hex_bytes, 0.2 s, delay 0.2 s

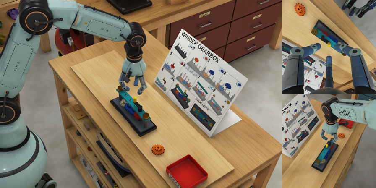R -9 1009 1091, 0 100 0, -68 0 74, 39, tips 0 -33 147, 21 12 147, -22 13 147. Base. Camera 1222, 1 69 72, 100 -2 0

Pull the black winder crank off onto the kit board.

7E47D984F800800800D9C8007FD8018027FD8008037FB800800800800
